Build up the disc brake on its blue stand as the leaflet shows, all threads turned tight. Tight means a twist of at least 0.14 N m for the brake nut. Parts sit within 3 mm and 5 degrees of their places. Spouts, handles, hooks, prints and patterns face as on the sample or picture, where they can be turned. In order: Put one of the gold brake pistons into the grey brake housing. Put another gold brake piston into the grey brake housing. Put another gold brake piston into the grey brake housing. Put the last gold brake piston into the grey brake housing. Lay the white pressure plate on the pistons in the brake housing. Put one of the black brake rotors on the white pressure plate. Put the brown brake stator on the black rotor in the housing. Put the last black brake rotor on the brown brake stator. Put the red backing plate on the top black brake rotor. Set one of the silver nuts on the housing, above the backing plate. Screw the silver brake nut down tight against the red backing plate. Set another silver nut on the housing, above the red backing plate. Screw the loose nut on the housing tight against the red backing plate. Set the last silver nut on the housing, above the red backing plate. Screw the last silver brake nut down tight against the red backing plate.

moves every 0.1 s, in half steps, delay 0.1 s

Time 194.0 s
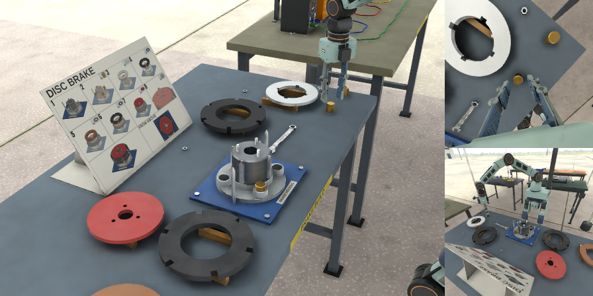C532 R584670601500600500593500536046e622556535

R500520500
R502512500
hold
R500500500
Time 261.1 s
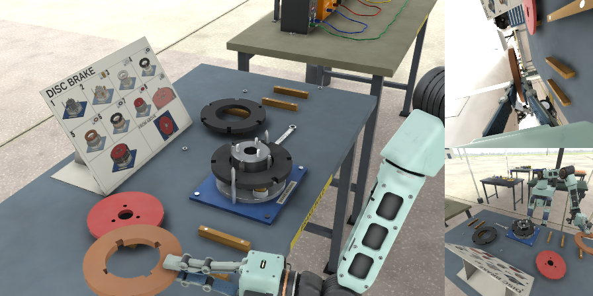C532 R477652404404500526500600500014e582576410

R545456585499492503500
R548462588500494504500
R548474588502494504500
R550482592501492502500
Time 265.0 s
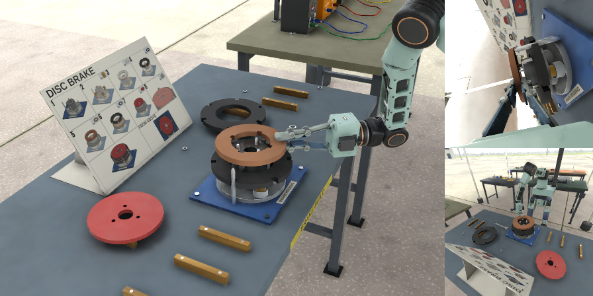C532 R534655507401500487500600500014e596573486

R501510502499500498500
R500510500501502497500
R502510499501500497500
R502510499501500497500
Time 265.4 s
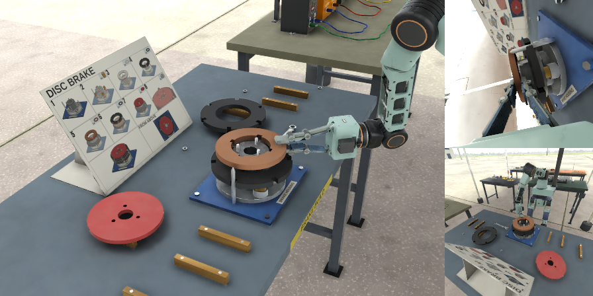C532 R534657507401502486502600500014e596574486

hold
hold
R503500501501500493505
R505502502502500484510
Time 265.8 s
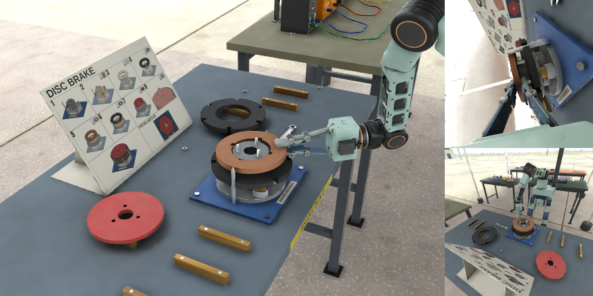C532 R534659507401504486504600500014e596574486

R509502501502500480504
R509504501503500481500
R506504499504500483500
R509502501502500484500
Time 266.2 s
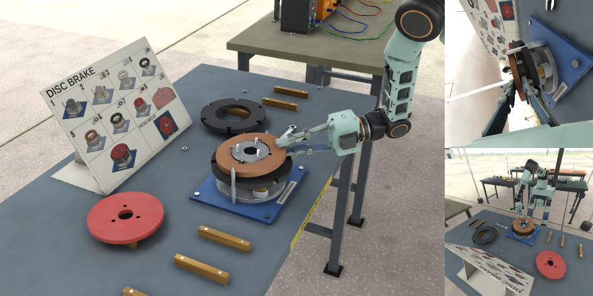C532 R535659507402517486517599502018e596567482

R509498501503500486500
R512498502503500486500e499476477
R509498501502500484500
R509498501502500484500
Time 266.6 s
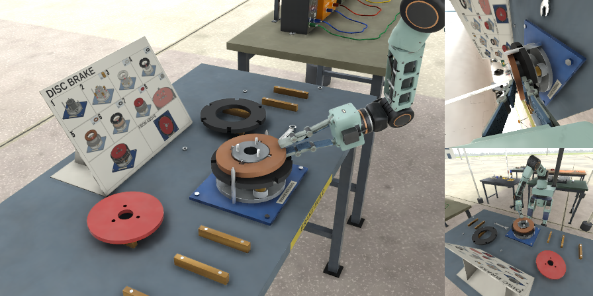C532 R537659507405528487528596504018e596561478

R510496502502500484500
R512498502501500487492
R507504501501500491500
R505506502
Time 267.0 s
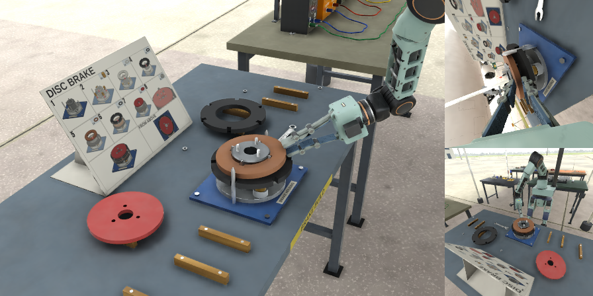C532 R539659508409539487539592505018e597556473

R510502502
R518496501
R520492502
R520492502
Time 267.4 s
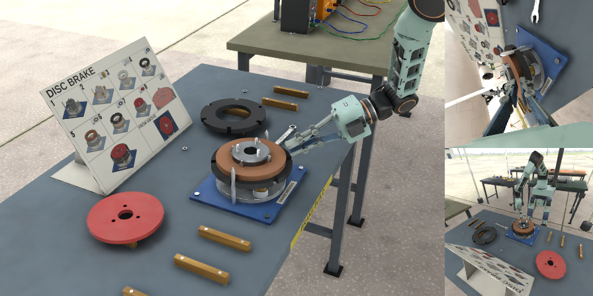C532 R542659508410541487540591505010e597555473

hold
R504498500
hold
hold
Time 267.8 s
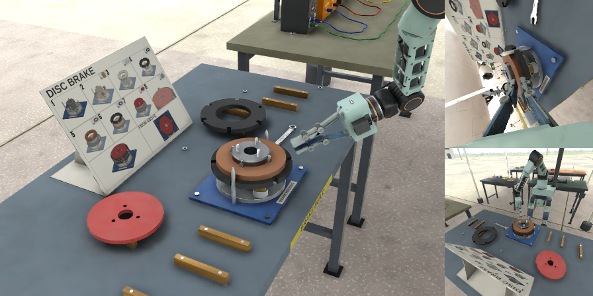C532 R545658508410541487540591505010e598554474

R507486501
R512472503
R514454503e515466485
R512442502e518456477
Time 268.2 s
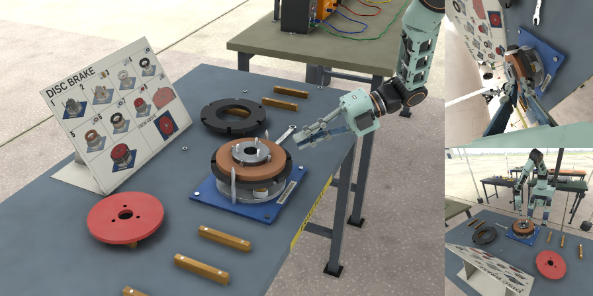C532 R547652509410541487540591505010e601549473

R506438499
R502442499
R500454500
R498470501
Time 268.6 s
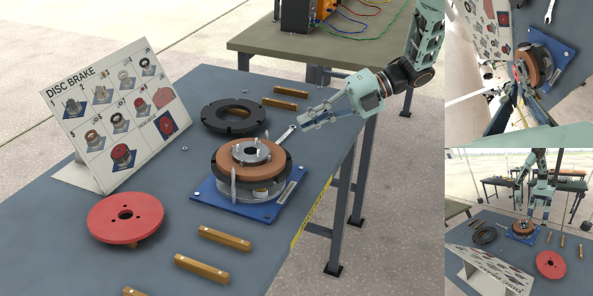C532 R548641509410541487540591505010e605541469

R498484501
hold
hold
hold
hold
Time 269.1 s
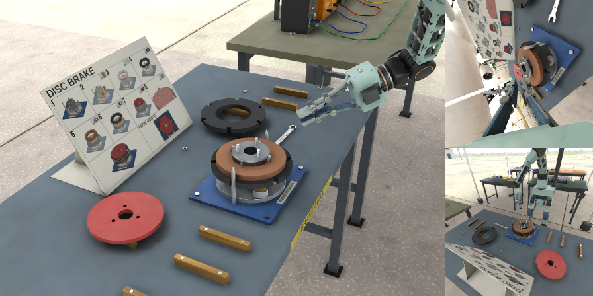C532 R547638509410541487540591505010e607538467

hold
hold
R500502500
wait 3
R501500502
R499502509
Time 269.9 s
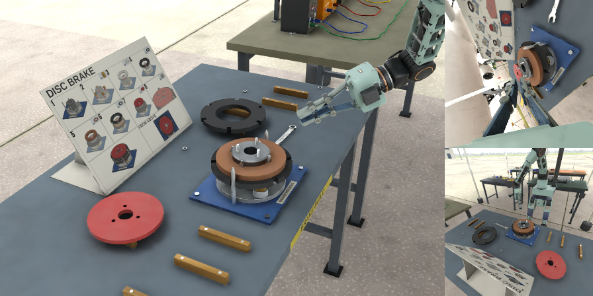C532 R547638509410541487540591506010e607538467

R500508520502502499500
R499516533504502498500e506510524
R500522546506504498500e515512539
R502524560506506498500e519514549
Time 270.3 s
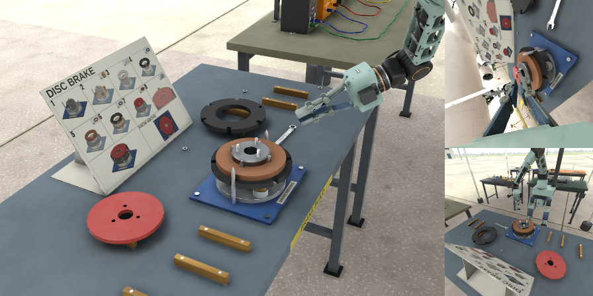C532 R547641514410542489541591507010e607540470

R505526572508506499500e522518558
R507528584508508499500e529520564
R511528597511510500500e537522567
R515524607512512502500e547524569
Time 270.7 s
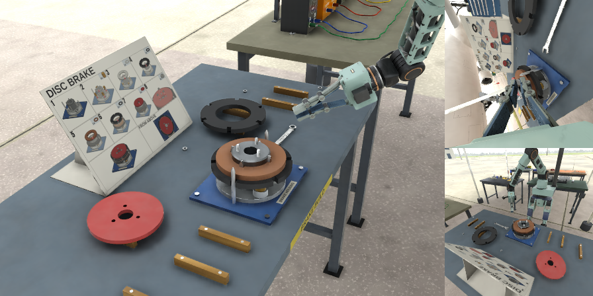C532 R548647531410543496542590510010e612544482

R520518613512514502500e556524570
R520512613510514502500e561524567
R513508601504514505500e566526563
R497502580498514510500e567528556
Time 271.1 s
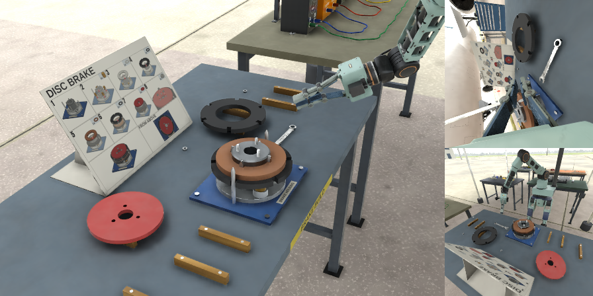C532 R551650555409541508541590513010e624550498

R482492555490512513500e564526549
R475478543487510514500e560522540
R476468541489510515500e555520533
R483464542491508515500e553518527
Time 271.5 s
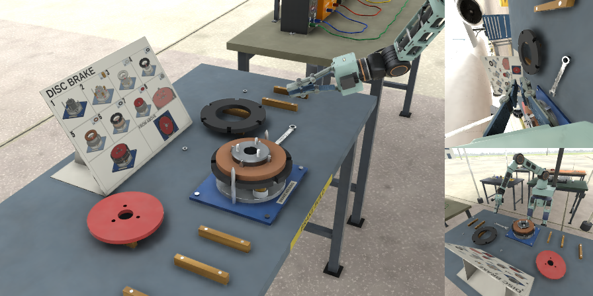C532 R547646569406531513532595502010e640557511

R489462541493508514500e547516523
R494464537496508510500e538512517
R497470529498506510500e529510512
R500480520499504507500e520506507
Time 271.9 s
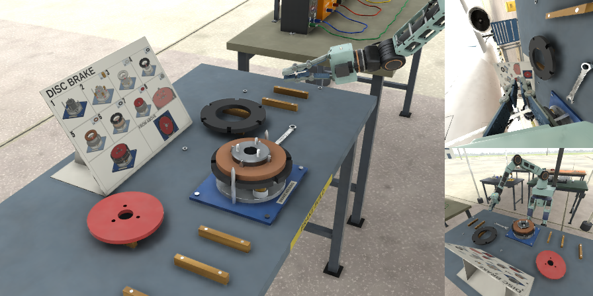C532 R545639577405525517524597497010e647559514

R502490510e510502502
hold
hold
hold
R500516500500500500504
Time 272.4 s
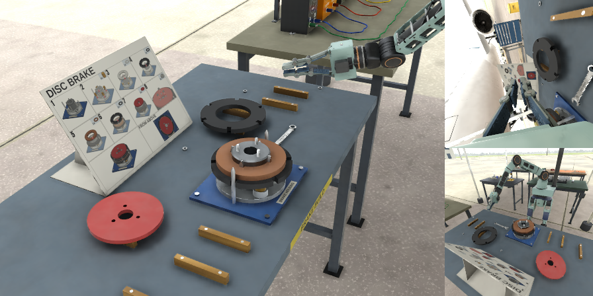C532 R546637578404522518522597496010e650560515

R500534500500500500512
R500552500
R500564500500500500510
R499576498
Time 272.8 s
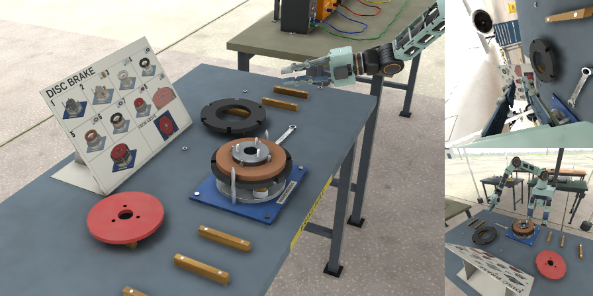C532 R546644578404522518522597496022e649565517

R497582499500500500509
R494576501
R490562502
R487544501
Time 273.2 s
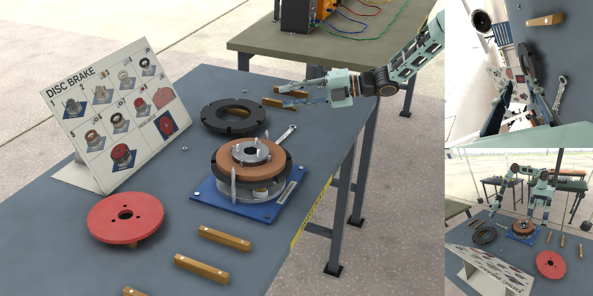C532 R545661578404522518522597496036e647578521

R488530503
R492514501
hold
hold
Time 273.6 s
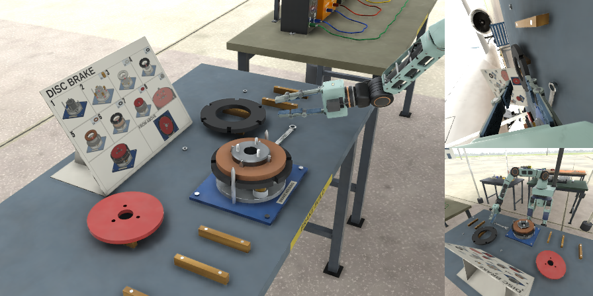C532 R543668579404522518522597496036e645585521

R500500500
R498502501
R490510502
R481520506
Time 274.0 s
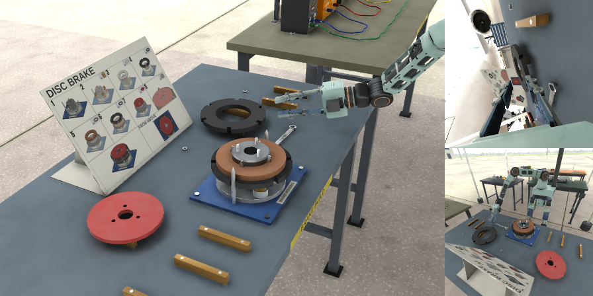C532 R543668579404522518522597496036e645585521

R473526509498502501500
R469526509
R468520507
R473512507
